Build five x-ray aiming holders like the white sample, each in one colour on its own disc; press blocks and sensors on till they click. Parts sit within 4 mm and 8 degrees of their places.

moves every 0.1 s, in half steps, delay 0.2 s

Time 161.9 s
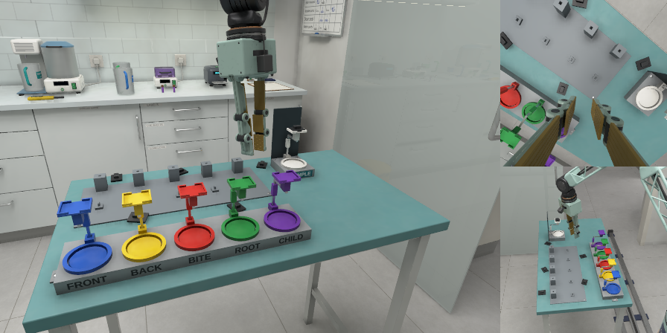C524 R504567437510599489564502577036e451419355

R510540602499462487500
R514540601501462489500
R520540599501464489500
R521538597501468489500
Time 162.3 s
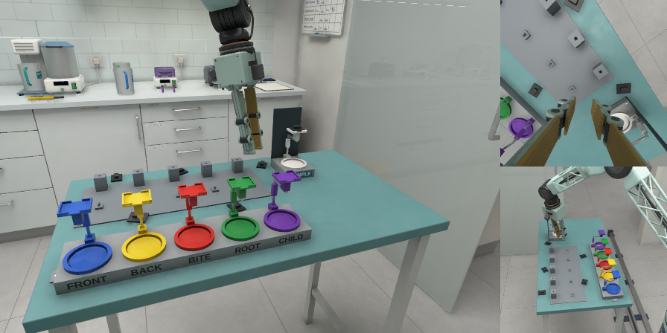C524 R504576459520597488541503591036e449432372

R520534587503476492500
R517526572505486493500
R513518547506494495500
R509512530
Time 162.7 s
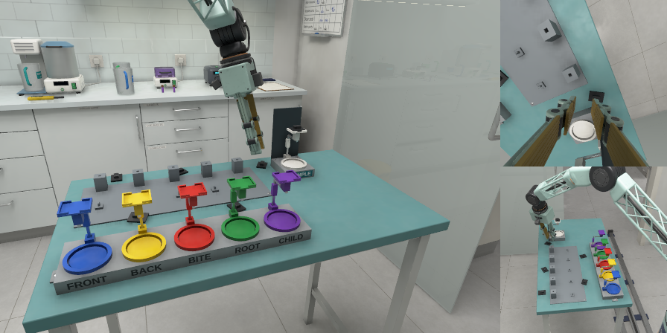C524 R508583478526596491522503598036e448447386

R506504513
R501500504504498499500
hold
hold
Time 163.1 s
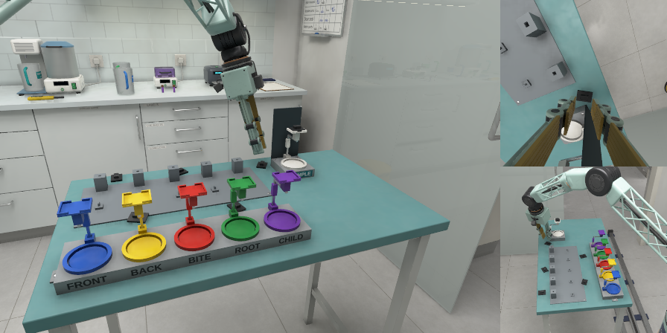C524 R509585484528596493520501598036e449453390

R507516499
R513532499
R516544499
R514542498500502500500
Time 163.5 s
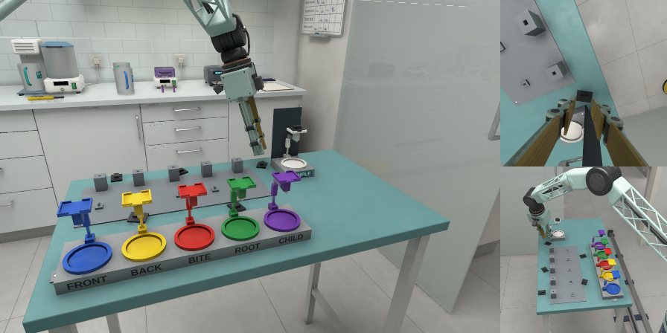C524 R510587484529596494520500598036e449453390

R510530499
R506518500500500500477
R501506499
R501504499
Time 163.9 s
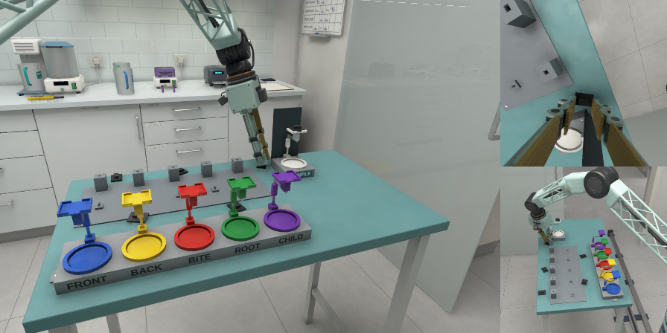C524 R513595484528596493521501598036e451458392

hold
R500502500
hold
hold
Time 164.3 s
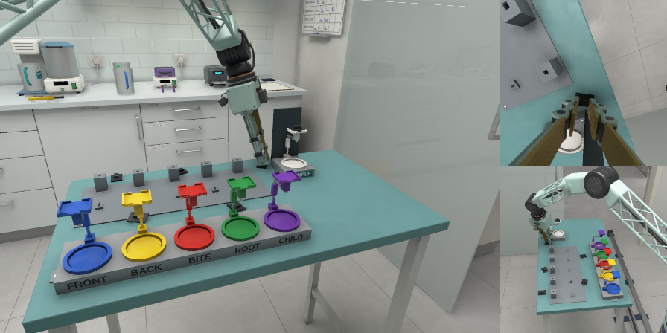C524 R513595483528596493521501598021e452458392

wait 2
R490486501
R482466498500502500500
R477442478500508500500
R481432452500518500500
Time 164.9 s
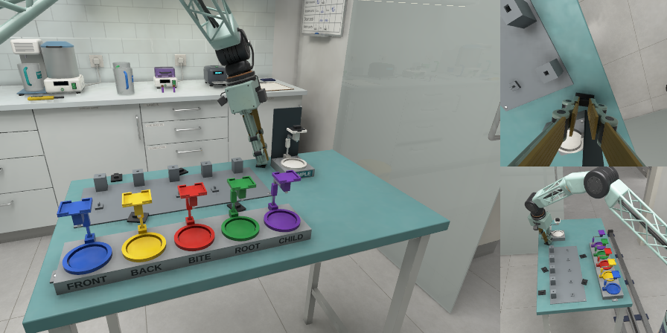C524 R512594483528596493521501598021e451457392

R492438429500526503500
R501448415498534504500
R510462407497536506500
R511466403496538504500
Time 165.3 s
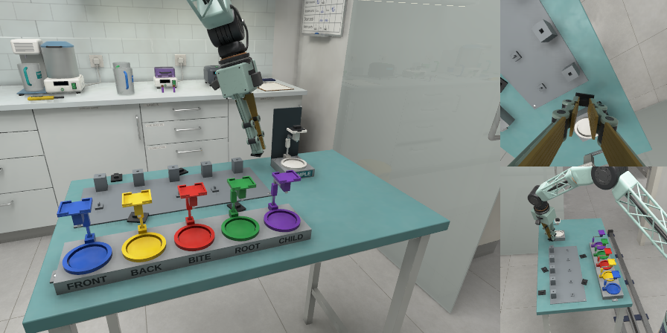C524 R508581472528596492534498594021e448445384

R514470403496538504500
R514470403497538503500
R516470402497538503500
R516470402497538503500
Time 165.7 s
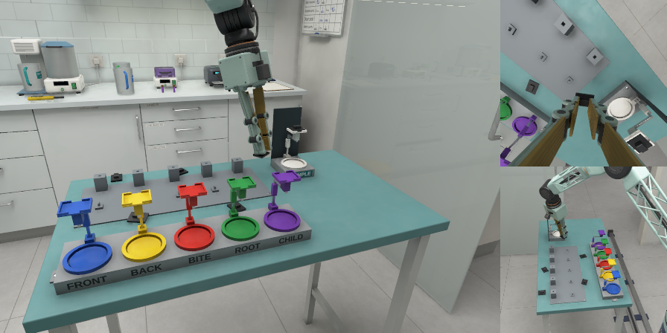C524 R511573452523596485558499582021e450433373

R516470404496536504500
R516470404494536503500
R514470403496538501500
R514470403497538503500
